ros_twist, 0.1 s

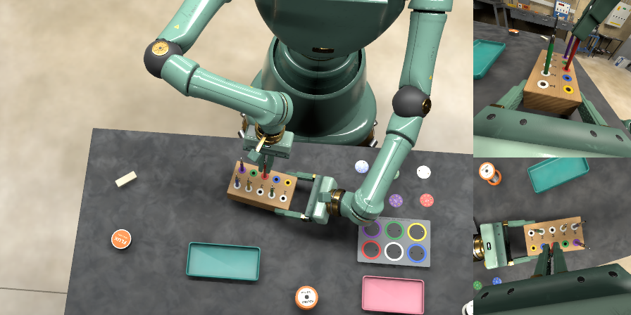R 554 -133 128, 34 -5 -94, -14 -99 0, 7. L 589 -78 33, -20 -92 -34, -98 21 0, 90. Camera 1167 -105 1945, -33 -5 -94, -8 100 -3

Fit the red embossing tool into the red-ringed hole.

right_twist: {linear: {x: 0.000, y: -0.001, z: -0.030}, angular: {x: 0.00, y: 0.00, z: 0.00}}
right_gripper: {position: 0.000}
left_twist: {linear: {x: 0.000, y: 0.000, z: 0.000}, angular: {x: 0.00, y: 0.00, z: 0.00}}
left_gripper: {position: 0.070}
